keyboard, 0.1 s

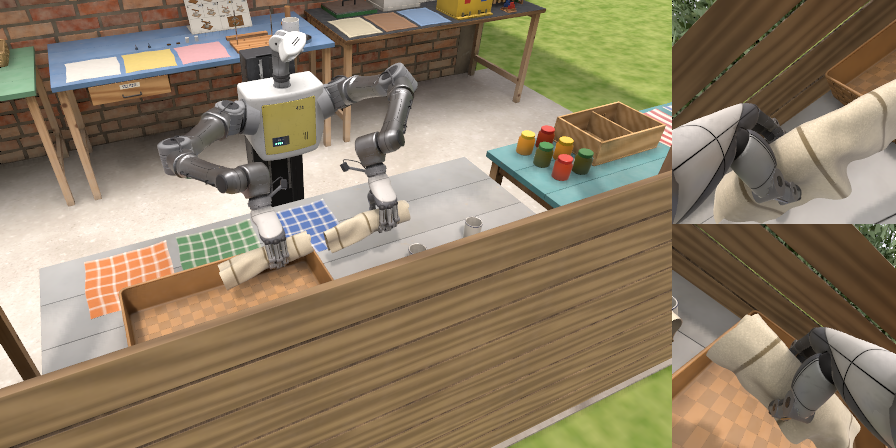R -165 989 1098, 0 100 0, 42 0 -91, 51, tips 13 15 134, 24 85 136, 6 81 141, -12 85 131. L 134 990 1249, 0 100 0, -42 0 91, 54, tips 11 -5 134, 25 -76 136, 7 -76 136, -11 -77 132. Base. Camera 1188, 0 62 78, 100 0 0

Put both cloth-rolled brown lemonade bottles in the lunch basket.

R> x15 L> x15 B 1 -4 0.0
